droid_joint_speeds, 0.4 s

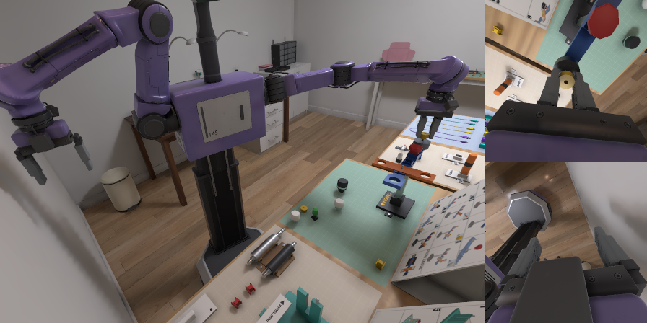R joints 170 -20 -71 128 41 -82 -55, 204 -487 397, 0 0 -100, 0 -100 0, 94. L joints 108 75 77 67 -46 -117 156, 496 594 273, 1 -3 -100, -81 -58 1, 25. Torso joints 788. Base. Camera 850 -295 682, -77 36 -53, 48 87 -10

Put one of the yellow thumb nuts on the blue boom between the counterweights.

[0.00, 0.00, 0.00, 0.00, 0.00, 0.00, 0.00, 0.00, -0.01, 0.00, -0.01, 0.01, -0.01, 0.03, -0.01, 0.99, 0.000, 0.000, 0.000, 0.000]
